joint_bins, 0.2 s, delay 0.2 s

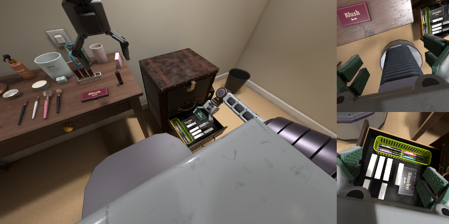R joints -19 46 16 94 83 -90 -98, 387 -462 470, 1 58 -81, 100 -1 0, 112. L joints 122 17 -95 85 120 -97 69, 506 -34 957, 0 0 -100, 0 -100 0, 112. Torso joints 73. Camera 90 -38 1150, 54 -29 -79, -48 -88 0

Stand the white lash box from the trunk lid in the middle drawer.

128 128 128 129 128 128 129 255 128 128 128 128 128 128 128 255 128
